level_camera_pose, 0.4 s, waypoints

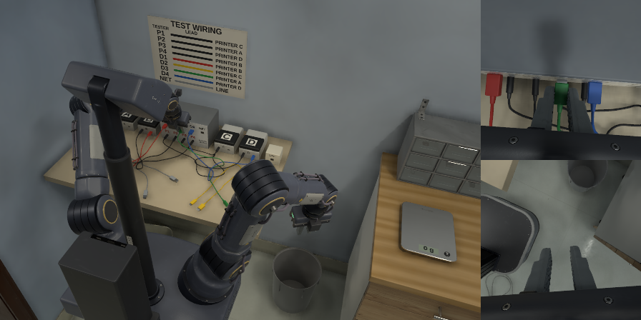R 224 980 790, -4 98 20, 98 0 20, 22. L -218 1021 1341, 13 91 39, 95 0 -31, 15. Base. Camera 1116, 2 66 75, 100 -3 0
R556745448496598520598500520022 L446755585513591539595500469015 B500500500

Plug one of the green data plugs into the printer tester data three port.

R556745448495598520598500520022 L446755588513591540595500469000
